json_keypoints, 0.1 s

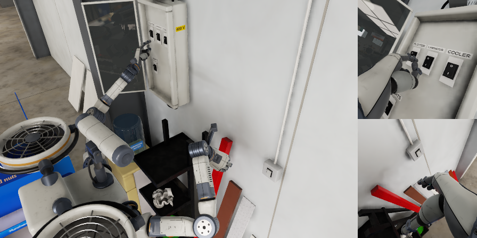R 498 -144 1584, 38 67 -63, 56 -71 -42, 96, tips 15 -12 123, 21 106 124, 4 106 125, -13 107 122, -28 104 102. L 592 484 1840, 99 -7 -8, -10 -82 -57, 0, tips 33 -78 94, 29 -110 121, 6 -40 64, -10 -38 59, -22 -37 55. Camera -107 -783 2412, 45 68 -58, 81 -58 -5
{"right": {"points": [452.3, -225.1, 1659.6, 465.9, -102.9, 1608.3, 531.0, -185.6, 1559.5], "thumb": [14.9, -12.0, 123.1], "index": [21.1, 105.6, 124.2], "middle": [3.9, 106.3, 125.3], "ring": [-12.6, 106.7, 121.6], "little": [-28.2, 104.3, 102.2]}, "left": {"points": [472.9, 492.7, 1849.1, 591.2, 476.2, 1834.0, 593.2, 492.5, 1845.4], "thumb": [32.7, -77.8, 94.3], "index": [28.5, -110.3, 121.2], "middle": [5.7, -40.4, 63.8], "ring": [-9.9, -37.9, 59.0], "little": [-22.1, -37.4, 54.8]}}

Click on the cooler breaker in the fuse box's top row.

{"right": {"points": [452.1, -225.1, 1659.9, 465.7, -102.9, 1608.5, 530.8, -185.7, 1559.8]}, "left": {"points": [471.7, 472.5, 1849.2, 590.0, 456.0, 1834.2, 592.1, 472.3, 1845.6], "thumb": [32.8, -78.4, 94.7], "index": [28.7, -109.7, 121.1], "middle": [5.7, -40.4, 63.7], "ring": [-10.0, -37.9, 58.9], "little": [-21.7, -37.3, 55.0]}}
